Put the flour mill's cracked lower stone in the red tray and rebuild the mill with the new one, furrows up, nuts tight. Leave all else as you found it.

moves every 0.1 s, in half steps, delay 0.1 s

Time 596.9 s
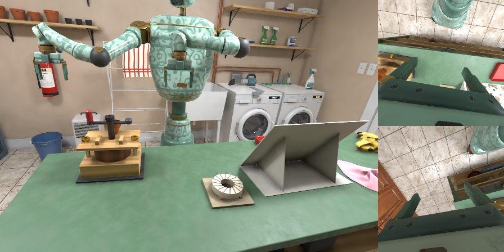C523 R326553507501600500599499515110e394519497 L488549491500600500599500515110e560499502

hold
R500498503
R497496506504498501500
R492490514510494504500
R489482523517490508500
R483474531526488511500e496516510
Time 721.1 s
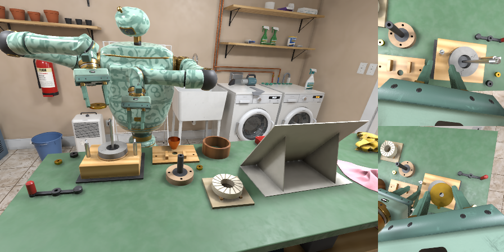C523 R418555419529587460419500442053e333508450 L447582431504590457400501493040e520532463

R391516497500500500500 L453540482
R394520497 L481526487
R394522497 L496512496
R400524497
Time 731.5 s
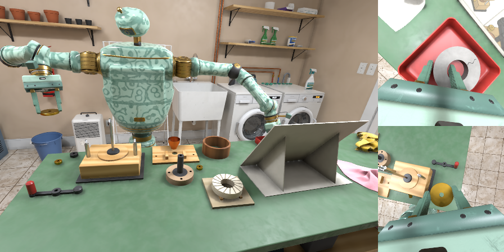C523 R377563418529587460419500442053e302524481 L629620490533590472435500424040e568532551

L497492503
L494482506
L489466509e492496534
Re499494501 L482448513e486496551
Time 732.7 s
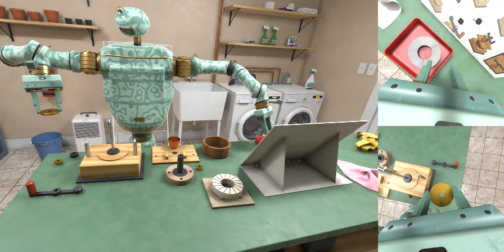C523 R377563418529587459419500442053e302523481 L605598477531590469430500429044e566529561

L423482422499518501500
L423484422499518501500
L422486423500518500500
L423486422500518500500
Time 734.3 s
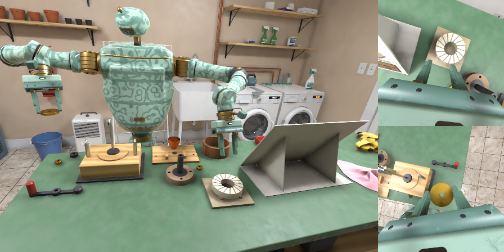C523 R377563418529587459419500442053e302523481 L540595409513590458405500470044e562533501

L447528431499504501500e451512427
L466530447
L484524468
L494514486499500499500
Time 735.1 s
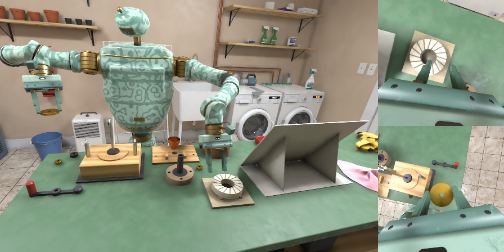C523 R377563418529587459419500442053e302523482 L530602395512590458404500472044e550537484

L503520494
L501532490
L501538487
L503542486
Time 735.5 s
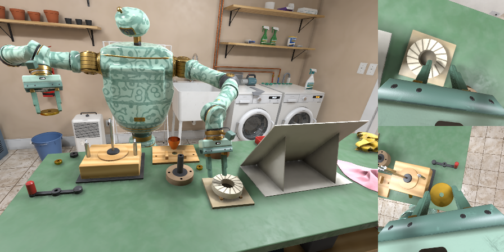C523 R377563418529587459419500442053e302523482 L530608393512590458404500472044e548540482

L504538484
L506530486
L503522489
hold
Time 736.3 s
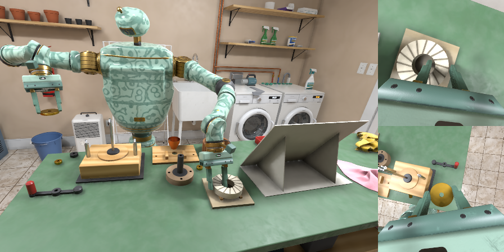C523 R377563418529587459419500442053e302523482 L531616390512590458404500472042e544544479

L500498500500500500468
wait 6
L497498500
hold
hold
hold
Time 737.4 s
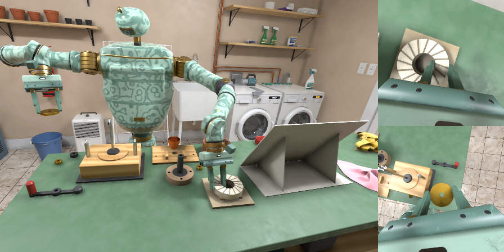C523 R377563418529587459419500442053e302523482 L531616389512590458404500472032e544544479

L500484500
L497466500
L483442506
L459424513499502499500
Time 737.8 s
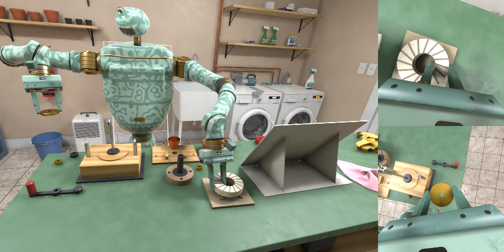C523 R377563417529587460419500442053e302523482 L531612389511590458404499472032e544543480

L435420520499504499500
L422424525500506500500e503456497
L414430525501510499500e494458489
L410434526501512499500e489462486
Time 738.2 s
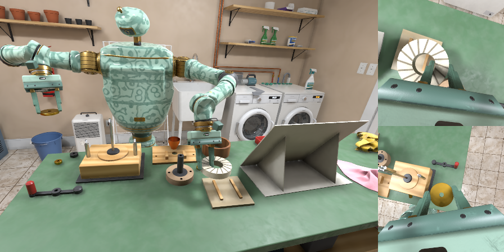C523 R377563418529587460419500442053e302523482 L517596394510590457403499475032e546536480

L406438528500512500500e486466486
L406438528500512500500e480464480
L404442529500514500500e474464478
L403444528501514499500
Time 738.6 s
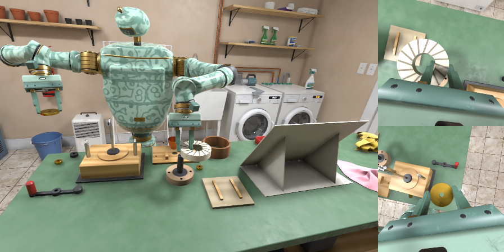C523 R377563418529587460419500442053e302523481 L498584399507590457401499484032e544528477

L401444526500512500500
L401448529499512499500
L400450531499514499500
L400452531501514499500
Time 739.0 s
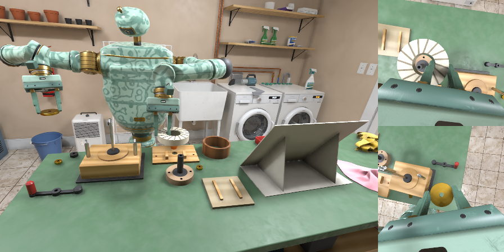C523 R377563418529587460419500442053e302523482 L475572406502590456400500494032e534519471

L398454529500512500500
L397458531500512500500
L398460532499512499500
L397462531499512499500
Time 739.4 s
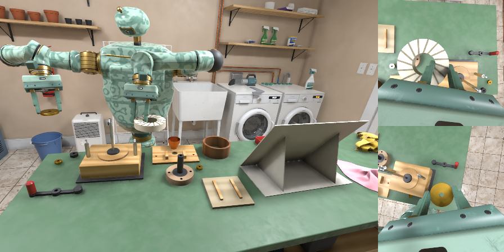C523 R377563418529587460419500442053e302523482 L456565411499590456400499501032e525514466

L397466531500512500500
L396472532500510500500
L396478532499508499500
L398486532
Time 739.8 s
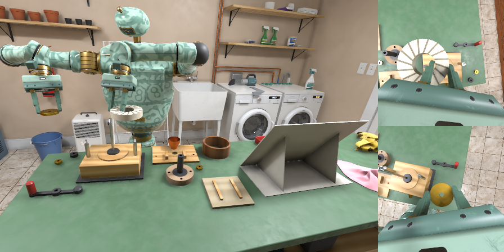C523 R377563418529587460419500442053e302523481 L431559419496590457400500510032e504506462

L415502526
L439524519500502500500
L468550510
L492570503
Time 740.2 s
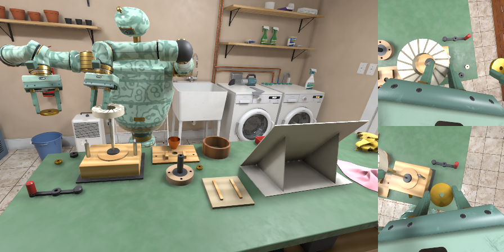C523 R376563418529587459419500442053e302523482 L417564423495590457401500511032e491508460

L503580500e498542490
L504584501e498548490
L503586503e497550492
L503584503e493552493
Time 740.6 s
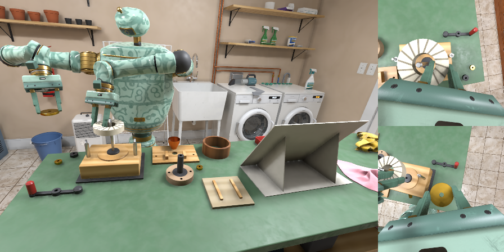C523 R377563418529587460419500442053e302523481 L417579423495590457401499511032e491516458

L503572503e493544496
L503554503e496532499
L504530501
L503510500
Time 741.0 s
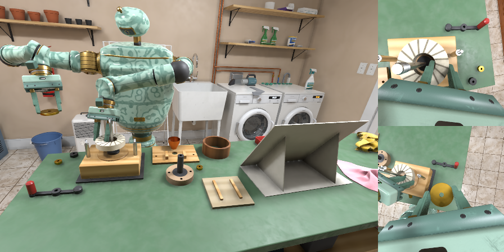C523 R377563418529587459419500442053e302523482 L417594423495590457401499511032e490526457

L501500501
hold
L501496501499500499500
L501496501
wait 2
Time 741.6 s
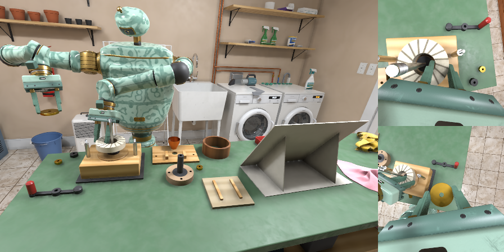C523 R377563418529587460419500442053e302523482 L417595423495590457401500511032e490527457

hold
L506506503
L511514503
L509522503
L504524501
L500520503
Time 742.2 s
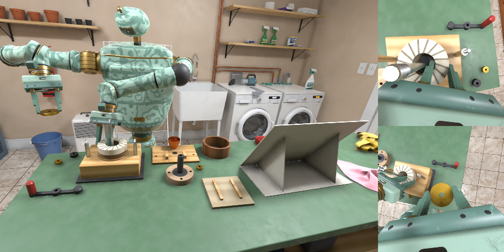C523 R377563418529587460419500442053e302523482 L419599423495590457401500511032e491530457

L499512501
hold
L501500501
hold
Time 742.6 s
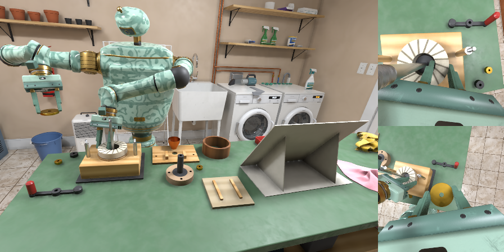C523 R376563418529587459419500442053e302523482 L419601423495590456401500511032e490531457

hold
L501502501500500500510
L501502501500500500503
L501502501
L501500501
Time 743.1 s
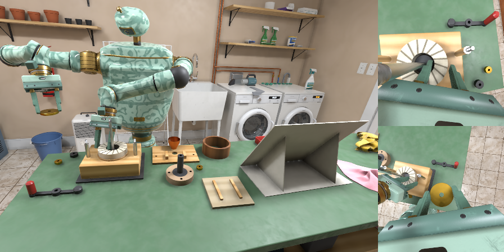C523 R376563418529587459419500442053e302523482 L419601423495590456401500511035e490531457

R510496501 L497494503500498500505
R520494503 L497484509
R541488504 L499468516500500500500
R568482505 L503450523
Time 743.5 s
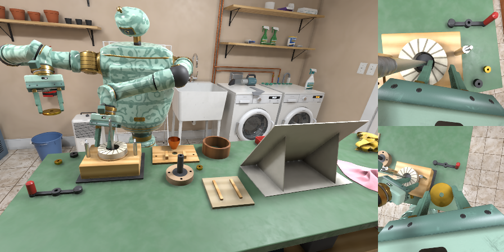C523 R381562418529587460419500442053e304521478 L418598424496590456401500511040e490528457

R592478506 L517446531500500500488
R603476506 L541452535500498500500
R609478506e576460423 L570470538500490500500
R610480507 L597484539500480500500
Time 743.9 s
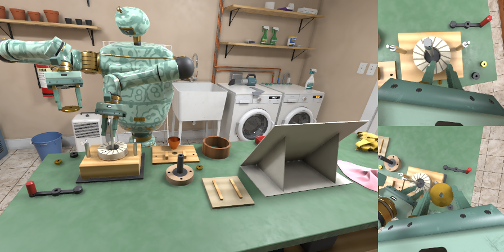C523 R402558419529587460418500442053e317514462 L426589431496590456400500508028e498520458

R610486507 L612496537500472500500
R609492506 L615504534499464499500
R598506506 L616510533499460499500
R574526505 L618512531499458499500
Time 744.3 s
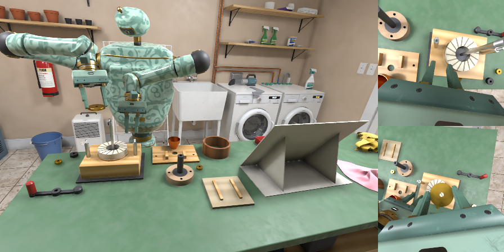C523 R422556420529587460419500442053e332510451 L447589437505589455401500488028e510515461

R544536504 L618512531499458499500
R518528501 L616514533497458497500
R501514501 L616516533497458497500
R499506501 L618518531499458499500
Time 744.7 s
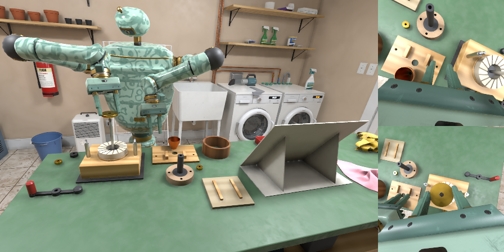C523 R431563420529587460419500442053e342511445 L471591443518588456409499460028e525511467

R499502501 L618516531500458497500
L618516531499458496500
R499500501 L618518531499460496500
L616520533500466497500e581532571
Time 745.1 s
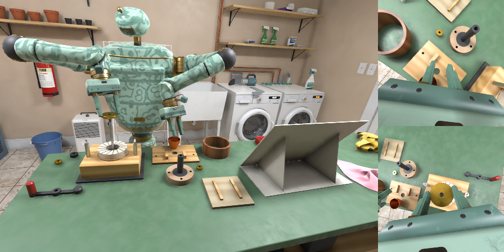C523 R430563420529587460419500442053e342512445 L496595449531587463424499435028e540511476

L612520531499474499500e594558592
L608518530500482497500e584566602
L592514523500490497500e562546594
L562510516e539524569
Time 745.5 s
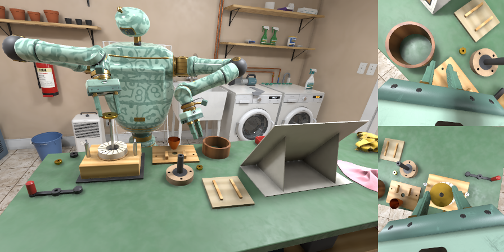C523 R431563420529587460419500442053e342512445 L519599455538587469436500423028e558521495

L533506510499498499500e522516541
L513502504e509510517
Le501506504
hold
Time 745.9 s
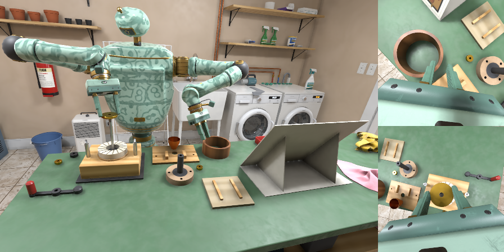C523 R430563420529587460419500442053e342512445 L525600457538587468437500422028e564525505

hold
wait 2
R500500503
R499504504
R499508504
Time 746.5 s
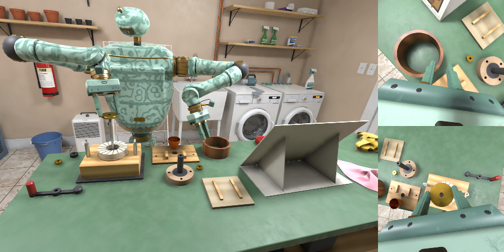C523 R430564420529587460419500442053e342512445 L525600457539587469437500422028e564525505

R499510501
R500512500
R500510500
hold
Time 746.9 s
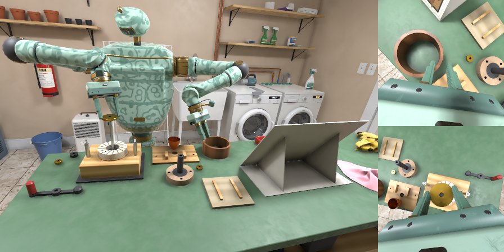C523 R430566420529587460419500442053e342514444 L525600457539587468437500422028e564525505

R499500501
hold
hold
R500512503
R500530503
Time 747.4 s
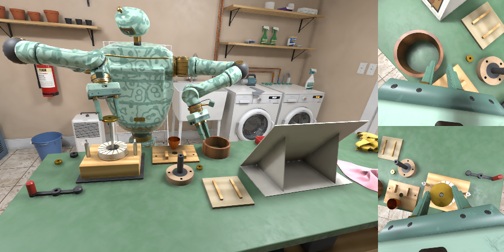C523 R430568420529587460419500442053e342515444 L525600457539587468437500422028e564525505

R500554500e506522494
R500570500
R499580501
R500580503
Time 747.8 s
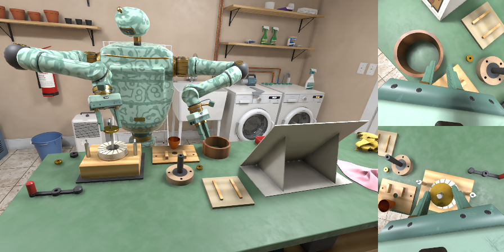C523 R430580420529587460419500442053e343519443 L525600457539587468437500422028e563525505

R499576501
R499566501
R500542503
R501518501
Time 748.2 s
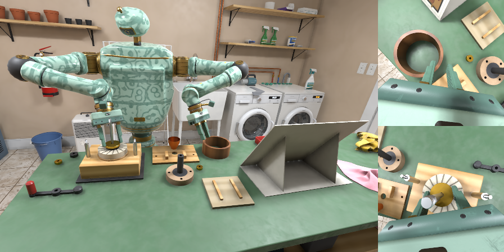C523 R430595420529587460418500442053e344529442 L525600457539587469437500422028e564525505

R499504501
hold
hold
R499502501499500501523
hold
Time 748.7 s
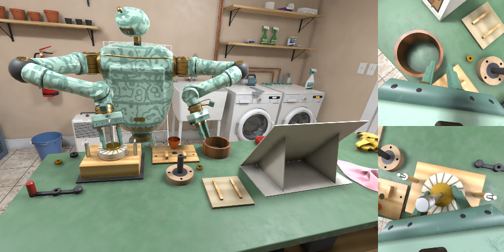C523 R430596420529587460419501442053e344531442 L525600457539587468437500422028e564525505

hold
hold
hold
R497492506
R493480510
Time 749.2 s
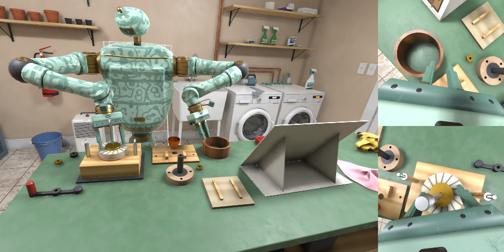C523 R430596420529587459419500442076e344531442 L525600457539587469437500422028e564525505

R487458519
R480442526501498501464
R473422536503492503500e466446517
R464412543506482506500e452436529
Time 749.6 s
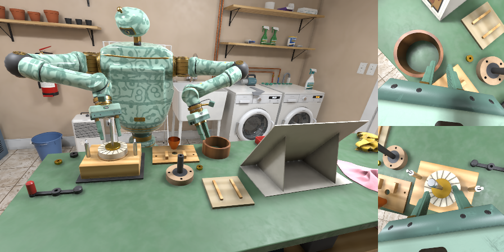C523 R427587425529587460419500441042e341526443 L525600457539587468437500422028e564525505

R455410546511464511500
R445414544516448515500
R430424537517438520500
R415436529516434524500
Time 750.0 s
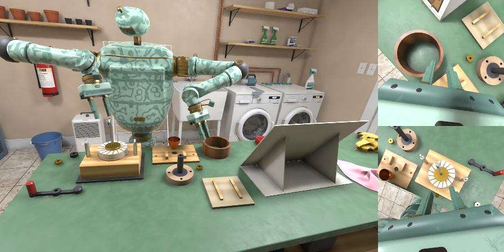C523 R414567435530593478444499417040e326512454 L525600457539587469437500422028e563525505

R403458514513434524500
R394480500510434524500
R391504485509434525500
R394522474504436527500
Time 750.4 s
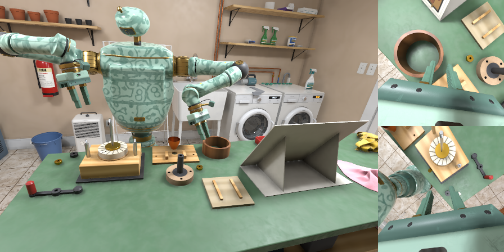C523 R396561436521598495483499401040e317510463 L525600457539587468437500422028e563525505

R395534464500438528500
R398542461497442525500
R405546460497454520500
R415546461497470514500
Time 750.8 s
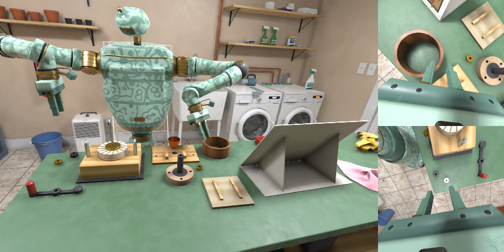C523 R374569428505600501526499403040e312512468 L525600457539587468437500422028e563525505

R436536468
R460524481499496504500
R482512490499498501500
hold
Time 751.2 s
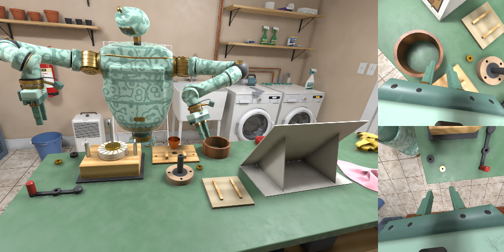C523 R363576423500600500535500406040e309515471 L525600457539587468437500422028e563525505

hold
hold
L504508496
L510520493
L517534489
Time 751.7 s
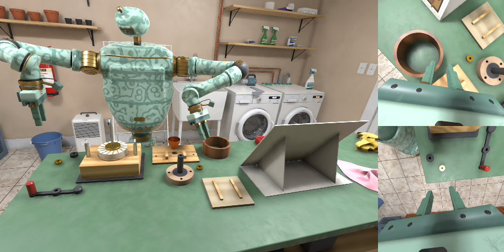C523 R363576423500600500535500407040e309515471 L525601456539587469437500422028e563526505

L520544486
L522546483
L520542486
L513526490
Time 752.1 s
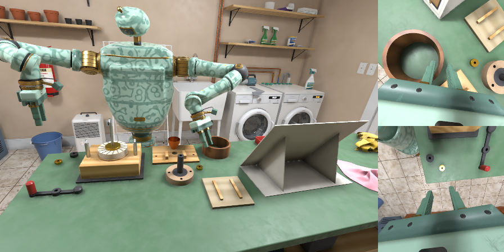C523 R363576423500600500535500407040e309515471 L529610453539587469437500422028e563531504

L506512497
hold
hold
hold
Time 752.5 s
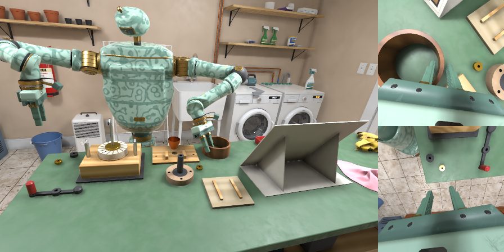C523 R363576423500600500535500407040e309515471 L531613452539587469437500422028e563531504

L500498500500500500472
hold
hold
hold
hold
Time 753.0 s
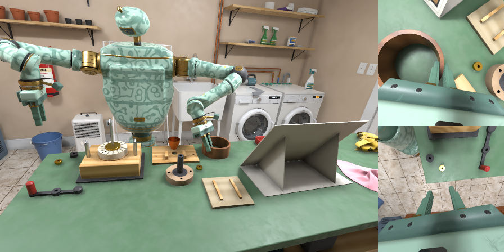C523 R363576423500600500535500407040e309515471 L531613452539587468437500422010e563531504

hold
L500486500
L497470500
L477448495
L455432489501502499500
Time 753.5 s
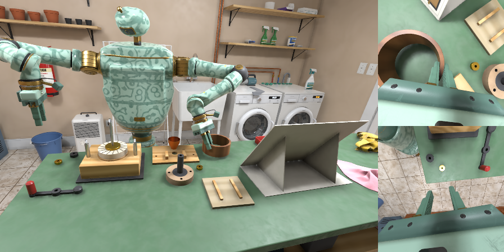C523 R363576423500600500535500407040e309515471 L530609452538587469437499422010e564530505

L433426482501510499500
L419432480501516499500
L412438478500520500500
L411442477500524500500
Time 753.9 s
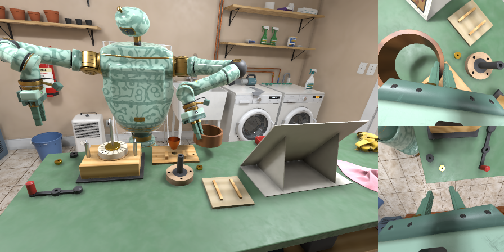C523 R363576423500600500535500407040e309515471 L516595448536587466431500427010e559523497

L414444477500528500500
L414446477500528500500
L412450478500528500500
L412450478500528500500
